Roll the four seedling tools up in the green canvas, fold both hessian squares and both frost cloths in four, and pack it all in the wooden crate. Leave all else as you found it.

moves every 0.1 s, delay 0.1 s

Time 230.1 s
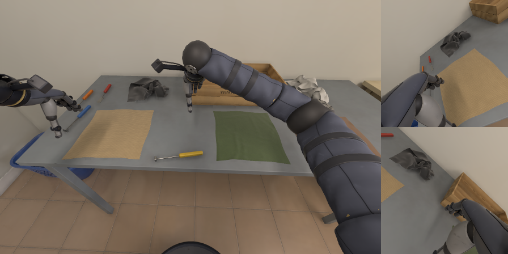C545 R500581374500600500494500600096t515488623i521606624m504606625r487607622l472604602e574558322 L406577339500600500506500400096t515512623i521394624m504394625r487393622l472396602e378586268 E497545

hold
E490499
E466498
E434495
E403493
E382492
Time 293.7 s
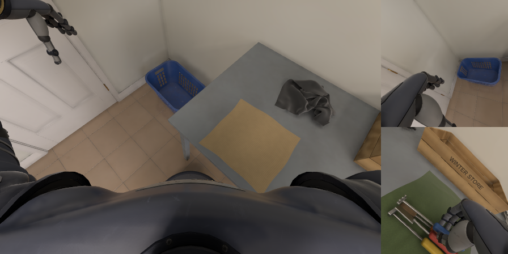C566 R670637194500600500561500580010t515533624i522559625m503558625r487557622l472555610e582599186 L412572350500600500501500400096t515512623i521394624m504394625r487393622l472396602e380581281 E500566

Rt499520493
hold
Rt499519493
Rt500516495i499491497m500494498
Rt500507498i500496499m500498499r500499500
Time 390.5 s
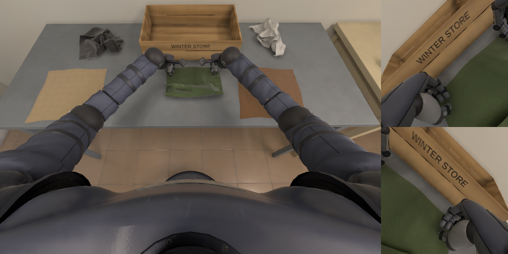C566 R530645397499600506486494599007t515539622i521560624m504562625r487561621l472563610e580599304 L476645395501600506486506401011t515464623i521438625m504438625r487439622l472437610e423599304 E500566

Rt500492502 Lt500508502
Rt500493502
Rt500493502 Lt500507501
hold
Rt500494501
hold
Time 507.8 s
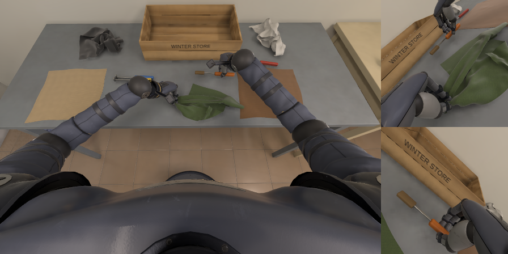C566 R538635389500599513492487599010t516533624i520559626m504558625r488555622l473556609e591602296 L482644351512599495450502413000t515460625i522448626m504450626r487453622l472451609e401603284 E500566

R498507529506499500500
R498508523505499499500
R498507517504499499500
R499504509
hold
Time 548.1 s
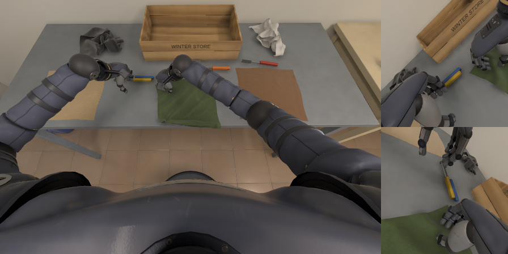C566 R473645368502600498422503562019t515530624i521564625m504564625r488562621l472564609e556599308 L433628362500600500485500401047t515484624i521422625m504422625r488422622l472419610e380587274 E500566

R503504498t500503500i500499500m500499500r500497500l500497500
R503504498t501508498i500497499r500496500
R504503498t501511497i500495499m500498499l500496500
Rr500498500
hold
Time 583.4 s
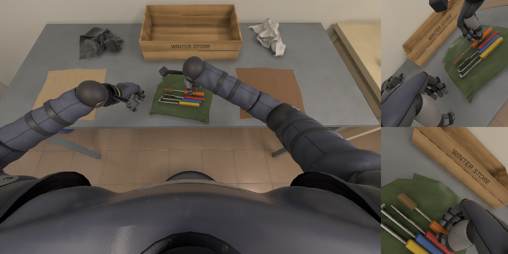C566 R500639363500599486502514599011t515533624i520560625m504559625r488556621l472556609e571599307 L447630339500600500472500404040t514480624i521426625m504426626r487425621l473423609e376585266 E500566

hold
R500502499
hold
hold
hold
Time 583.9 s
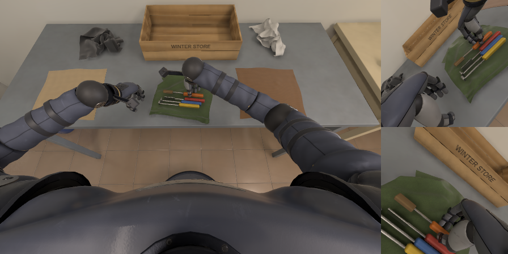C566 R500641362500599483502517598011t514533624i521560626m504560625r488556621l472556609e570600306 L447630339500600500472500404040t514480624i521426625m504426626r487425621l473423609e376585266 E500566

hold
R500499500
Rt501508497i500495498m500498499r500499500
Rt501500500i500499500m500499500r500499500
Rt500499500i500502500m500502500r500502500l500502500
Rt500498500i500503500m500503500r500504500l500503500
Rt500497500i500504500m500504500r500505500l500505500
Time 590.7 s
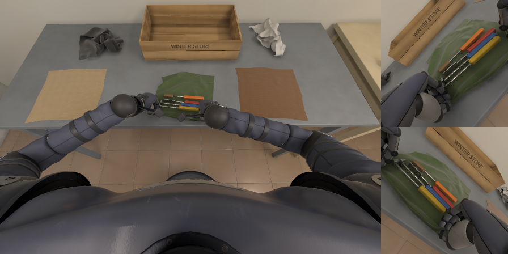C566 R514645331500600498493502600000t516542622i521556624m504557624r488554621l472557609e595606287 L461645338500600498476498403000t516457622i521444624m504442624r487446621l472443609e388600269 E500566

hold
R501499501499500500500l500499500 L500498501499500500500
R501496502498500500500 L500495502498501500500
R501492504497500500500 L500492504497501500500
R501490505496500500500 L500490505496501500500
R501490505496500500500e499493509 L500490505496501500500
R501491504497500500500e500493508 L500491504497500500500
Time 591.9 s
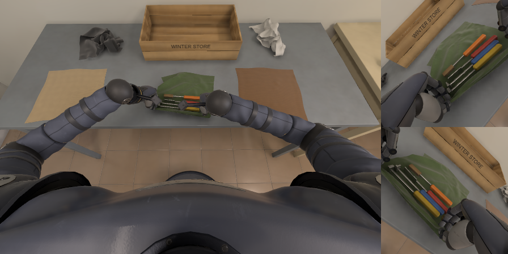C566 R515639333500599490493510599000t516542622i521556624m504557624r488554621l472556609e594603292 L461639341500599489473490404000t516457621i521444624m504443624r487446621l472443609e389598275 E500566

hold
R501498502498500500500 L500498502498500500500
R501496505496500500500 L500495505496501500500
R502494509494499500500 L500493509494501500500
R503493512493499500500 L500492510493501500500
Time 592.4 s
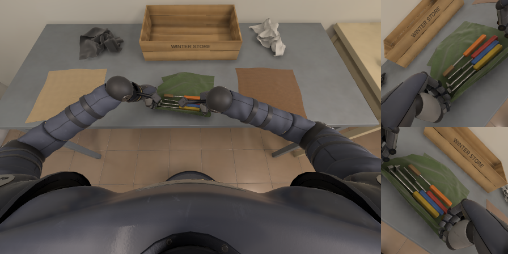C566 R516638335500599485493515599000t516542622i521556624m504557624r488554621l472556609e593602294 L461637342500599485472486405000t516457621i521444624m504443624r487446621l472443609e390597279 E500566

R503494513492499500500 L500493512492502500500
R502497512492499500500i500497499 L500495512492502500500
R502499512492499500500 L501497512492501500500
R502499513492500501500 L501499512492501500500
R502500514492500501500 L501500512492501500500
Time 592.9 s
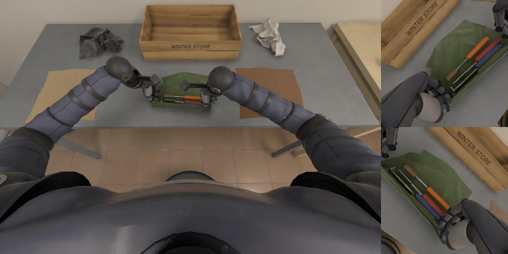C566 R517635340500596472491528596000t516543622i521556624m504557624r488554621l472556609e591599298 L461635347500596472470473409000t516457621i521444624m504443624r487446621l472443609e394595286 E500566

R502501513492499500500 L501500512492501500500
R502501512493499500500 L501500512493500500500
R502501511494500501500 L501500511494500500500
R502500509495500501500 L501500509495500500500
R501500506496500500500 L501500506496500500500
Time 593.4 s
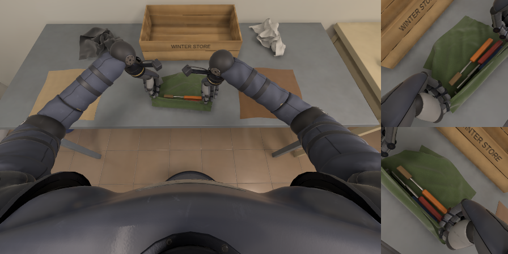C566 R518636347499590457490543590000t516543622i521556624m504557624r488554621l472556609e587597303 L462634354500590457469459414000t516457621i521444624m504443624r487446621l472443609e401594295 E500566

R500500503
R500500501
hold
hold
R501501502499500500500 L500500502499500500500
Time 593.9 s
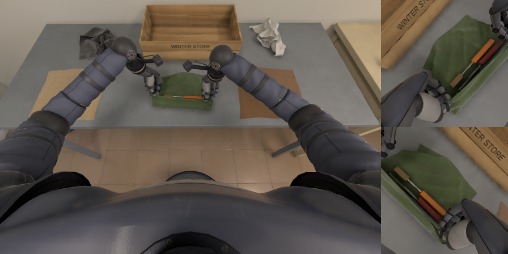C566 R518636349500589455490545589000t516543622i521556624m504557624r488554621l472556609e586596304 L462635355500589455469457415000t516457621i521444624m504443624r487446621l472443609e402594296 E500566

R501502505498500500500 L500501505498500501500
R501502508496500500500 L501502507496501502500
R501502510495500500500 L501503508495501502500
R502502510495500500500 L501503509495500502500
R502502510495500500500 L501503509495500502500
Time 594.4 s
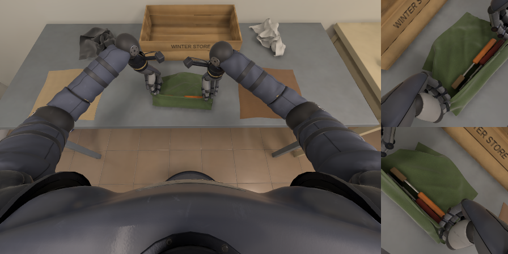C566 R518637352500586450490550586000t516543622i521556624m504557624r488554621l472556609e584595306 L462635357497586450469452418000t516457621i521444624m504443624r487446621l472443609e406593300 E500566

R502502510495500500500 L501502509496501502500
R502502510496500500500 L501502509496501502500
R501503510495500500500 L501503509495500502500
R502503510495500500500 L502503508495500503500
R502502509496500500500 L501502508496500503500
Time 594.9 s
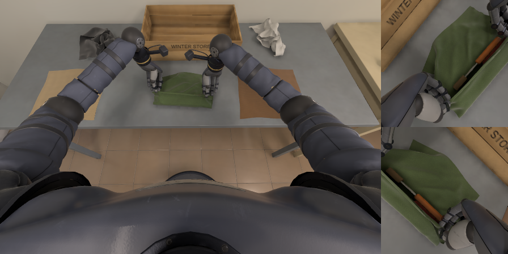C566 R519638358500580440490559580000t516543622i521556624m504557624r488554621l472556609e578592310 L462637362494580441471442424000t516457621i521444624m504443624r487446621l472443609e415590307 E500566

R502501508497500500500 L501502507496500502500t500497500
R501501506497500500500 L501501505497501501500
R500501504 L500501503t500497499l500501500
R501501502499500500500 L500500502499500500500t500497499i499504499m500501500r500501500
R501500501
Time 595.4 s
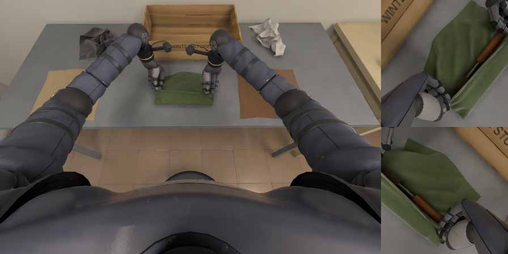C566 R520639361500577436490564577000t516543622i521556624m504557624r488554621l472556609e575591312 L463638365491577436472437428000t516456622i521444624m504443624r487446621l472444609e419588310 E500566

hold
Lm500501500l501501500
L499501500i500504499r500501500
R501501502 L499503501
R501502504 L500505503t501496499
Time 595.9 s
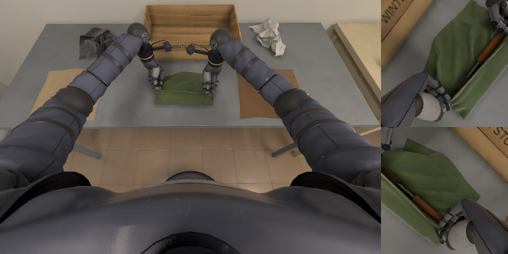C566 R520639361500577436490564576000t516542622i521556624m504557624r488554621l472556609e575590312 L463638366491576436472436428000t516456622i521445624m504444624r487447621l473445609e419588311 E500566

R501503505 L500505504i500504499
R501503505 L500505503m500501500l500501500
L500503501i500505499r500501500
L500501500t500496499
Lm500501500l500501500
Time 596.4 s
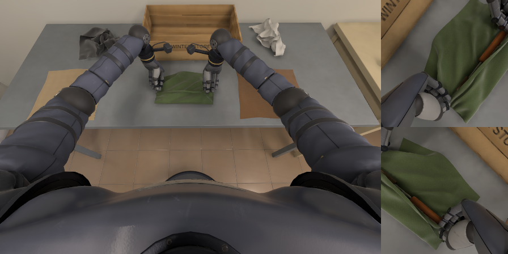C566 R520640363500577436490564576000t516542622i521556624m504557624r488554621l472556609e574590313 L463640367491576436472436428000t515455622i521446625m504445624r487448621l473446609e421588311 E500566

Lt500504502i500502500m500501501r500503500l500502500
Lt500509502i500497500m500497501r500493500l499498501
R501499500 Ll499493500
R501499499 L500499499t500506500i500495500m500496500r500492500l500493500
R501499499t500500501i500499500r500501500l500502500 L499498498t500505500i500495500m500496500r500495500l500494500
R501499498t500492502i500504501m500504501r499507500l500507500 Lt500504500i500496500m500496500r500496500l501494500
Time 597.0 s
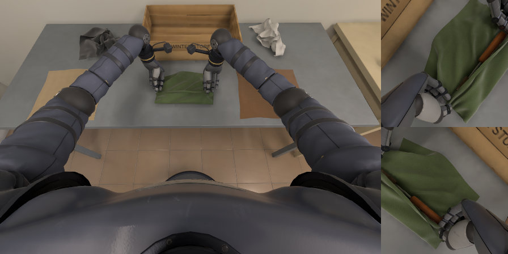C566 R520640363500577436490564576000t516542622i521556624m504557624r488554621l472556609e574590313 L463640367491576436472436428009t515465624i521441625m504441625r487440621l472440609e420588311 E500566

R501498498t499488502i500508501m500506501r500510500l500509500 L499499499t500505500i500495500m500495500r500495500l500494500
Ri500507501m500505501r500507500l500507500 L499499499t500504500i500496500m500495500r500496500l500495500
R501499499t500491501i500508501m500506501r500507500l500508500 L500499499t500506500i500494500m500494500r500495500l500494500
R501499499i500505500 L500499499
L499499499
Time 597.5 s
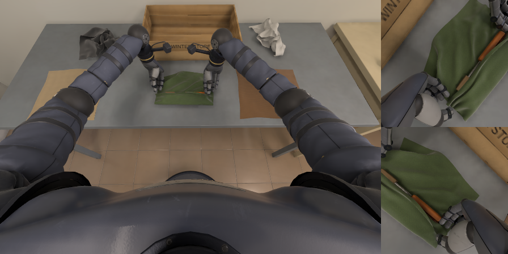C566 R521639362500577436490564576022t515528624i521565625m504566626r487566621l472569609e575590312 L462639366491576436472436428025t515473624i521433625m504433625r487433621l472431609e420588311 E500566

R501500500t500498500
Ri500502500
hold
Ri500502501
L500499500
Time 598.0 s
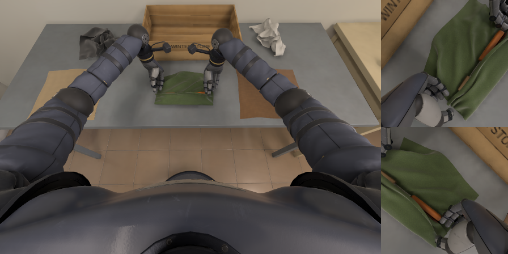C566 R521639362500577436490564576025t515526624i521566625m504567626r487567621l472570609e575590312 L462639366491576436472436428026t515474624i521432625m504432625r487433621l472430609e419588311 E500566

R503499503i499503501 L498498503
R505497507 L495497507501500500500
R507495510502500500500 L494495511502500500500
R508493512504500500500t500499500i500501500m500502500r500502500l500502500 L494493513503500500500t500501500m500499500r500498500l500499500
R508490513506500500500i501500499 L496489512506500500500
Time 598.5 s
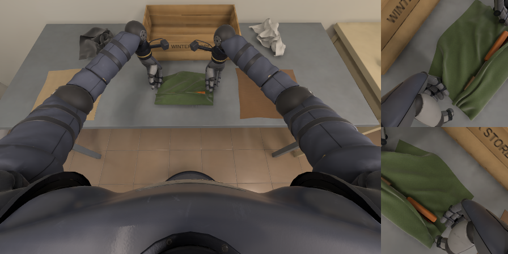C566 R524637366500578437490562578026t515526624i520569626m504567626r487567621l472570609e575589313 L460637370491578437472438427026t515474624i521432625m504432625r487433621l472430609e420586311 E500566

R507488513508501499500t500496500i501502499m500504499r500504500l500504500 L498487512509500500500t500503500i500497500m500497500r500497500l500497500
R506487512512501499500t500496500i500503500m500504500r500504500e514495499 L499487511513500499500
R504487512515501499500t500496500i500503500m500504500r500504500l500503500 L500487510515499498500t500504500i500495500m500496500r500496500l500496500e482501492
R502489511516502499500t500495500i500504500m500504500r500504500l500504500 L501490508515498498500e482502490
R501494510516502499500i500504500m500504500r500503500l500504500 L502493508515498498500t500504500i499496500m500496500r500496500l500496500
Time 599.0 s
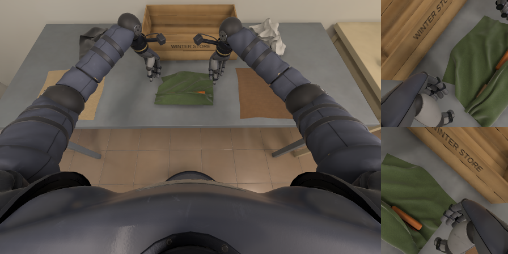C566 R527631375500591459493541591037t515521624i521573625m504573625r487574621l472575609e582586313 L459631377494591459472458413036t515478624i522427625m504428625r487427621l472425609e413585309 E500566

R499499510516502499500t500495500i500505500m500505500r500505500l500505500 L504497507514498497500
R498502511515502499500 L506500507513498497500t500504500i500497500m500497500r500497500l500497500
R496505510514502500500t500495500i500505500m500505500r500505500l500505500 L508501506512498498500
R496506508512501500500m500503500 L508502505510498498500t500503500i500498500m500498500r500498500l500498500
R497506506509501500500t500496500i500503500m500503500r500503500l500503500 L507503504507498498500
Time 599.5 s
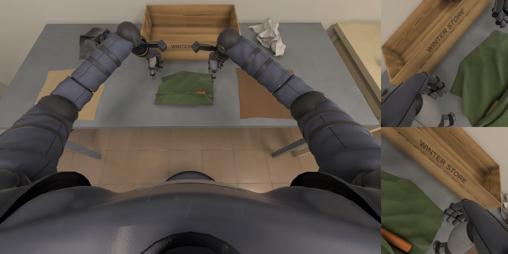C566 R525632381500599485496515599051t515514624i521580625m504580625r487581621l472583609e586590309 L463631382499598481474482405044t514483624i521423625m504423625r487423621l472421609e409590304 E500566

R498505504507501500500 L505502503505499499500
R499504502 L503501501503500500500
R499502501501500500500 L502501499501500500500
R499500500 L500500499
hold
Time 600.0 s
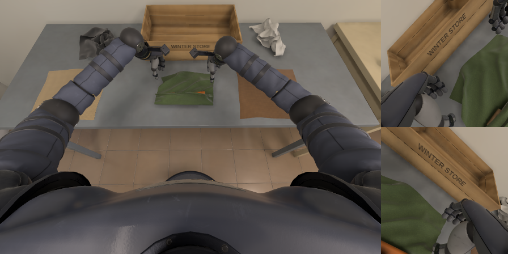C566 R525634383500600491497509600054t515512624i521581625m504582625r487582621l472584609e585591308 L465631383500599486475487404046t514484624i521423625m504423625r487423621l472421609e409591303 E500566

hold
hold
R501501501501499500500t501504500i500499500m500499500r500498500l501498500 L503504500499499501500t501497500r500501500l500501500
R500502502501497500500t501508500i500496500m500498500r500494500l501494500 L505508500497498502500t501492500i500503500m500502500r500504500l500504500
R500503504501496500500t500505500i500495500m500495500r500495500 L508511500495497502500t500499500i500499500m500500501
R500503505501496500500i500499500m500499500r500495500l500495500 L509513500495497503500t500496500i500502500m500502500r500504500l500504500
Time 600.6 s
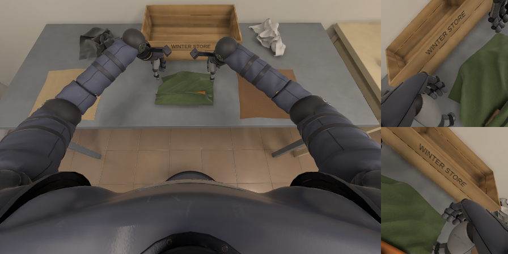C566 R525634383500600492495508600049t515515624i521580625m504581625r487580621l473581609e586591308 L466633383499599484477484404042t515481624i521424625m504423625r487424621l472422609e411591304 E500566

R499503505501495500500t500506500i500497500m500498500r500497500 L507514500496497503500t500499500i500503500m500503500
R498503505502496500500t500503500i500495500m500495500r500496500l500496500 L506513500497497502500m500505499
R499503505502497500500t500503500 L503511500t500501500i500499500m500501500
R500504504502498500500t500502500i500496500m500495500r500497500 L502510499499500501500t500495500i500501500m500501500
R499503505501498500500t500503500i500499500m500500499 L500509499t500499500i500502500m500501500
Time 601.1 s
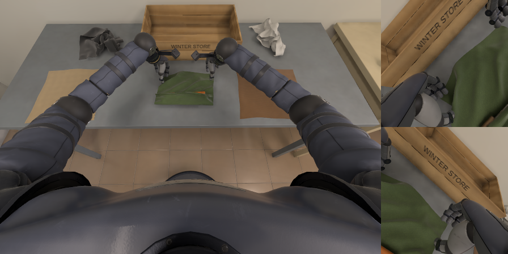C566 R524636386501600494487506599037t515521624i521573625m504574625r487573621l473575609e585591308 L469640382496597477483476404037t515478624i521426625m504427625r487428621l472426609e417592307 E500566

R499503504501499500500t500508499i500497500m500499500 L500507500500500500500t500498500i500502500
R500502503501499500500t500501500i500499500m500499500 L500505500t500502500i500502500m500501500
R500501502t500504499i500497500m500497500 L500503500
R500500501t500496500i500501500m500499500
hold
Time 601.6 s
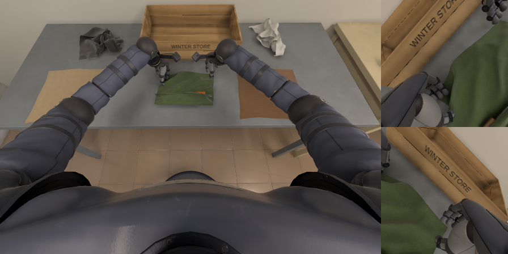C566 R524637388501600496485504599028t515527624i521569625m504571625r487571621l473574609e584591308 L469644383495597476483476405034t515477624i521429625m504428625r487428621l472426609e418593306 E500566

hold
L500501502i501499501
L499501505
L498501509
L498501512
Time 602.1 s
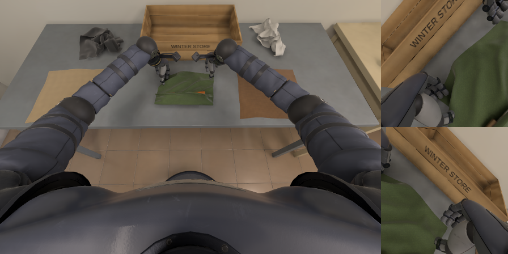C566 R524637388501600496485504599033t515523624i521571625m504571625r487571621l473574609e584592308 L469644384495597476483476405033t515478624i521431625m504429625r487428621l472426609e419593308 E500566

L498501513
L497501512i500496500
L497501512
L497501512i499495501
L498500513
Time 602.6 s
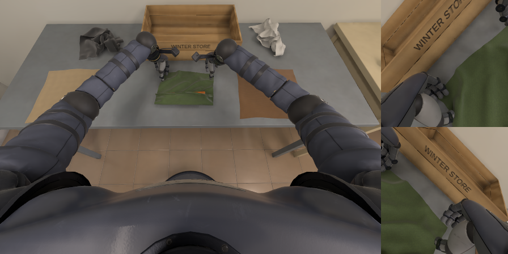C566 R524638388501600496485504599033t515523624i521571625m504571625r487571621l473574609e584592308 L468644390496597476482476405033t515478624i521430625m504429625r487428621l472426609e423590310 E500566

L498499511501500500500
L498495507505500499500i500496501
L499489502509500498500
L499488498509500498500i500501499
L500491498507500499500i500503499
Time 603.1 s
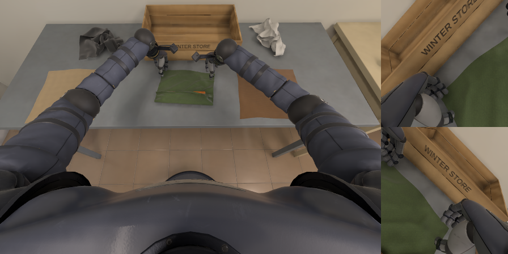C566 R524638388501600496485504599033t515523624i521571625m504571625r487571621l473574609e584592308 L467641395497599483482483403036t515478624i521426626m504429625r487428621l472426609e422590310 E500566

L500495499
L501499500501500500500
hold
L500500500
R500501500501501500500t500499500r500501500 L500501500501500499500
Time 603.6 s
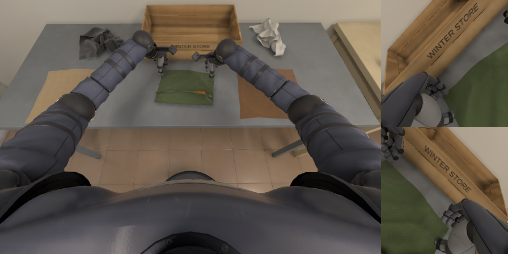C566 R524638388501600496485504599033t515523624i521571625m504571625r487571621l473574609e584592308 L467639394498599490482490402034t515478624i521429625m504429625r487428621l472426609e419591308 E500566

R503510502501503500500 L504507500504500499500e497504496
R506519504501504500500 L507515500507500499500e498508493
R505518503501503500500 L505515501506500499500
R501511501r500499500l500499500 L502511500r500501500l500501500
R500506500t500504500i500498500m500499500 L501506500t500496500i500502500m500501500
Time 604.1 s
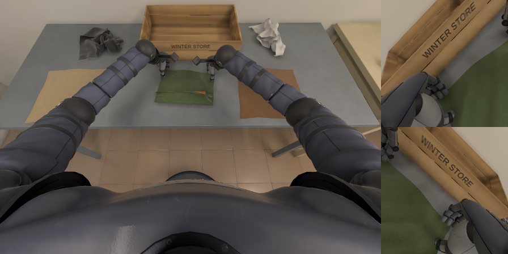C566 R526644389501600498489502599034t515522624i521571625m504571625r487572621l473574609e584594307 L469644395499600497482497402034t515478624i521429625m504429625r487428621l472426609e419594306 E500566

R500503500t500502500i500498500m500497500r500497500l500497500 Lt500498500i500503500m500503500r500502500l500503500
R500503501499501500500i500499500m500499500r500495500l500495500 L500502501499500500500t500498500i500501500m500501500r500505500l500506500
Rt500505500i500497500m500498500r500494500l500495500 Lt500494499i500504500m500502500r500506500l500506500
Rt500499500i500501500m500501500r500497500 Lt501489498i500506499m500503499
R500503500t500503500i500499500m500499500r500498500l500497500 L500503501r500503500
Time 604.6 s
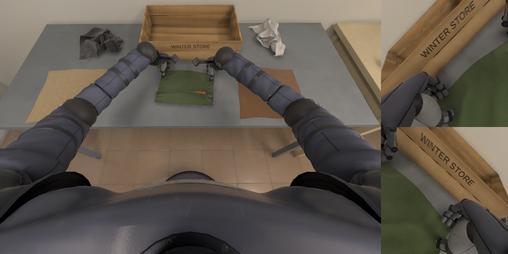C566 R526645390500600498490502600027t515526624i521569625m504569625r487566621l473568609e583594307 L469645396500600498482498402025t515472624i520432625m504431625r487434621l472433609e419594306 E500566

Rt500507499i500496500m500497500r500498500 Lt500493499i500504499m500503500r500503500l501502500
R501503500t501510498i500495500 Lt499505502i501500501m500501501r500499500l501499500
R501503500t501508498i500495499m500497500r500498500l500498500 Lt499505502i501498501m500499501r500501500l500502500
Rt500506499i500495499m500497500r500497500l500497500 Lt500498500i500501500m500501500r500503500l500503500
Rl500497500 Lt500502501i500498501m500501501r500499500l500499500
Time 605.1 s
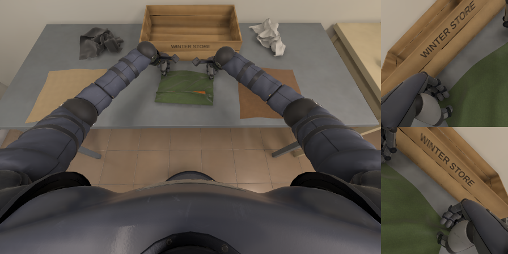C566 R526645391500600498490502600013t516535622i521563624m504565624r487563621l472565609e583594307 L469645396500600498482498402019t515469624i521437625m504434625r487436621l472434609e420594307 E500566

Ri500497500m500498500r500498500 Lt500501501i500500501m500503501r500499500l500499500
R500502500t500502499i500498500m500498500r500498500l500498500 Lt500498499m500499500r500502500l500502500
R500502501499500500500t500503499i500498500m500498500r500497500l500498500 Lt500499500i500502500m500503500r500502500l500502500
Ri500498500m500498500l500498500 L500503501t500496499i500501500m500501500r500505500l500505500
Lt500493498i500503499m500502499
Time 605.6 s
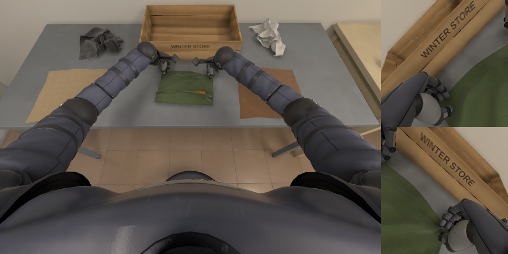C566 R526645391500600497490503600006t516539621i521559624m504561624r487560621l472562609e582594308 L469645396500600498482498402015t515467624i521438625m504436625r487438621l472436609e420594307 E500566

Rt500501500i500499500m500499500r500499500l500498500 Lt500499500i501500500m499500500r500503500l500503500
Rt500502500i500499500m500499500r500499500 Lt500498500i500502500m500501500r500502500l500502500
Ri500498500m500499500r500499500 L499502500t500504501i500498501m500499501r500501500l500501500
R501502500m500499500r500499500l500499500 Lt500498499i500501500m500501500
Rt500501500m500498500r500498500l500499500 Lt500502501i500500501m500502501r500497500l500497500
Rt500501500i500499500l500498500 Lt500499500i499500500m501500500r500501500l500501500
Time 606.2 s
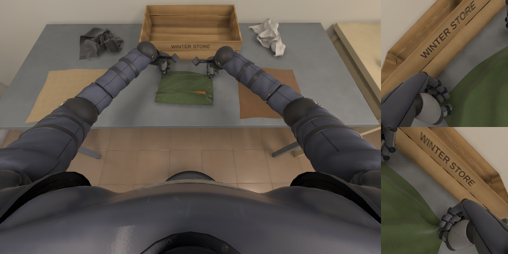C566 R526645391500600497490503599000t516542621i521556624m504559624r487557621l472559609e582594308 L469645397500600498482498402009t515464623i521440625m504439625r487442621l472441609e420594307 E500566

Rt500502500 Lt500494499i500502500m500501500
Ri500498500r500499500 Lt500499500i500501500r500504500l500503500
R500502501m500499501r500499500l500499500 L500502500t500497499i500502500m500502500l500502500
Rt500502499m500499500r500498500 Lt500503501i500499500m500499500
Rt500503499i500498499m500498500l500498500 Lt500498500i500501500m500501500
